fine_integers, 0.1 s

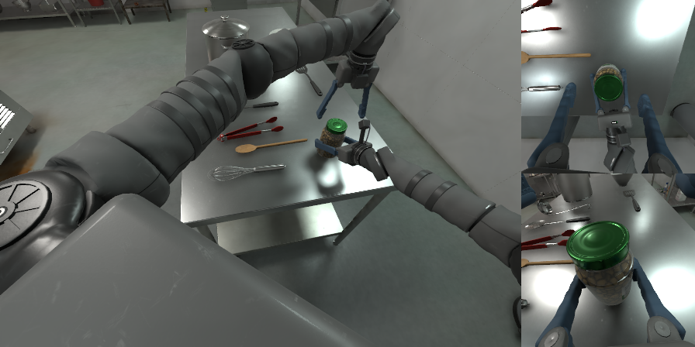R 701 95 51, 57 68 -47, 77 -64 0, 82. L 698 91 181, 0 0 -100, 52 -85 0, 124. Camera 83 37 617, 51 30 -81, 50 -86 0
70144,9452,5113,-21499,-10034,-12910,8224,69778,9114,18105,30234,8475,-33,12400

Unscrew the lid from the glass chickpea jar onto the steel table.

70084,9447,5118,-21512,-10047,-12891,7252,69730,9089,17711,30237,8473,-29,12400
